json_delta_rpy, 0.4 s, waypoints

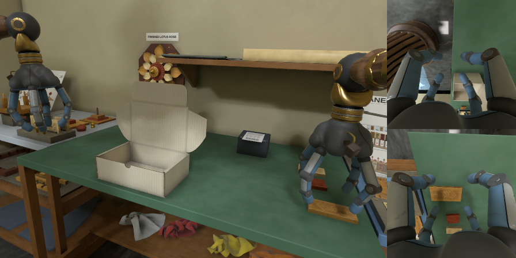R 626 -513 70, 0 0 -100, 70 72 0, 109, tips 0 -64 179, 65 0 179, 0 64 179, -64 0 179. L 494 300 154, 0 -14 -99, 70 71 -10, 68, tips 0 44 179, 43 0 179, 0 -44 179, -43 0 178. Base. Camera 17 -403 360, 89 37 -27, 40 -92 4

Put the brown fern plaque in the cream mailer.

{"right": {"position": {"x": -1.2, "y": 0.1, "z": 1.1}, "rotation": {"roll": 0.0, "pitch": -0.1, "yaw": 0.0}, "thumb": {"thumb_x": 0.0, "thumb_y": 0.3, "thumb_z": -0.8}, "index": {"index_x": 0.3, "index_y": 0.1, "index_z": 0.3}, "middle": {"middle_x": -0.1, "middle_y": -0.4, "middle_z": -0.1}, "ring": {"ring_x": 0.2, "ring_y": 0.0, "ring_z": 0.0}}, "left": {"position": {"x": -2.6, "y": -0.2, "z": 1.6}, "rotation": {"roll": 0.0, "pitch": -0.1, "yaw": 0.0}, "index": {"index_x": 0.5, "index_y": -0.1, "index_z": 0.1}, "middle": {"middle_x": -0.1, "middle_y": 0.1, "middle_z": 0.1}, "ring": {"ring_x": 0.4, "ring_y": -0.4, "ring_z": -0.1}}, "base": {"forward": 35.0, "left": -9.7, "turn_left": -0.3}}
